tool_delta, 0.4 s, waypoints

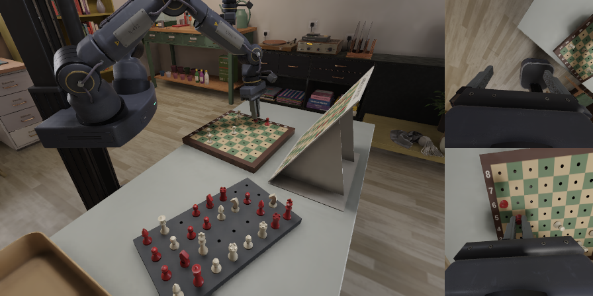R 122 394 839, 14 99 -11, -61 0 -79, 11. L 31 179 1186, 0 100 0, -2 0 -100, 110. Base. Camera 468, -1 55 84, 100 2 0

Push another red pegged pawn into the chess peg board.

R500502500500500500489 L500500500500500500500 B500500500
